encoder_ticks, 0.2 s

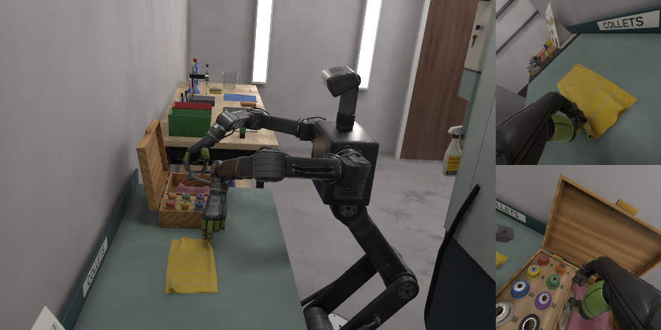R joints 90 32 -80 100 -120 78 -105, 554 -59 162, 1 21 -98, 100 -4 0, 29, tips 15 25 124, 24 69 125, 6 68 125, -10 40 66, -21 39 59. L joints 102 26 -118 96 -102 99 -31, 497 209 40, 2 2 -100, -17 -99 -3, 0, tips 16 -49 122, 25 -54 126, 6 -52 124, -10 -41 60, -22 -41 53. Torso joints 394. Base. Camera 496 1540 792, -8 -93 -35, -100 6 7
3076,2412,1143,3189,688,2935,857,29,15,25,124,24,69,125,6,68,125,-10,40,66,-21,39,59,3212,2342,705,3140,889,3176,1694,0,16,-49,122,25,-54,126,6,-52,124,-10,-41,60,-22,-41,53,394,0,0,2048

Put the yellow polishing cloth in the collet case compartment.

3076,2412,1143,3188,688,2935,856,29,15,24,124,24,69,125,6,69,125,-10,40,66,-21,39,59,3229,2364,694,3196,836,3142,1634,27,15,-26,124,24,-69,126,7,-68,126,-10,-41,62,-21,-40,56,394,0,0,2048
